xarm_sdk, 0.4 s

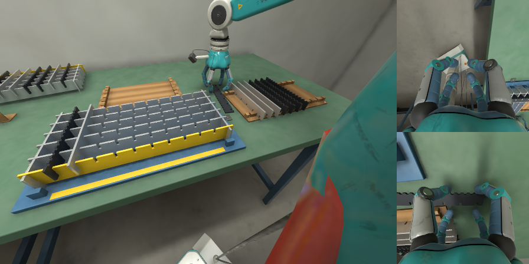R 458 -462 17, 1 -1 -100, 23 -97 1, 59, tips 0 -36 123, 36 0 123, 0 36 123, -37 0 123. L 381 373 165, 0 0 -100, 97 24 0, 27, tips 0 20 123, 20 0 123, 0 -20 123, -20 0 123. Base. Head -44 44. Camera 135 -57 268, 52 -50 -69, -70 -72 0
right.set_servo_cartesian([457.8, -462.4, 17.2, 179.5, -0.2, 13.6])
right.set_gripper_position(399)
right.move_thumb(0.0, -36.2, 123.2)
right.move_index(36.0, 0.0, 123.2)
right.move_middle(0.0, 36.4, 123.2)
right.move_ring(-36.6, 0.0, 123.1)
left.set_servo_cartesian([380.7, 372.6, 164.9, -179.9, 0.2, 103.9])
left.set_gripper_position(185)
left.move_thumb(0.0, 20.5, 123.3)
left.move_index(20.4, 0.0, 123.4)
left.move_middle(0.0, -20.4, 123.2)
left.move_ring(-19.9, 0.0, 123.0)
base.move(0.0, 0.0, 0.0)
head.move(-44.1, 44.0)

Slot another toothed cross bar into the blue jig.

right.set_servo_cartesian([457.4, -462.3, 12.9, 179.4, -0.2, 13.6])
right.set_gripper_position(396)
right.move_thumb(0.0, -36.3, 123.2)
right.move_index(36.9, 0.0, 123.1)
right.move_middle(0.0, 36.5, 123.2)
right.move_ring(-36.7, 0.0, 123.0)
left.set_servo_cartesian([380.5, 372.6, 164.9, -179.9, 0.2, 103.9])
left.set_gripper_position(186)
left.move_index(20.5, 0.0, 123.4)
left.move_middle(0.0, -19.8, 123.4)
left.move_ring(-20.3, 0.0, 123.5)
base.move(0.2, -0.1, 0.0)
